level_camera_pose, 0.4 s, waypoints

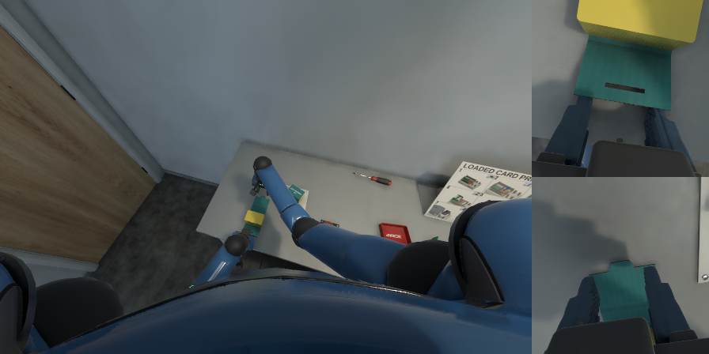R -13 818 440, 0 100 0, 96 0 -29, 44. L -81 858 219, 11 92 37, 96 0 -29, 50. Base. Camera 877, 0 84 54, 100 0 0
R497704360500600500596500471044 L480715305511592537596500471050 B500500500

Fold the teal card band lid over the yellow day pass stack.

R497717362
